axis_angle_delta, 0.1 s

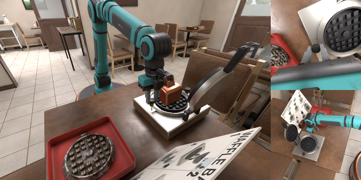R 809 32 872, -1 0 -100, 8 100 0, 28. Camera 1151 -236 1200, -74 40 -54, 49 87 -2

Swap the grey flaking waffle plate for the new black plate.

position: 0.4 0.0 -0.1; rotation: -0.01 -1.00 0.01 0.2; gripper: 2.0
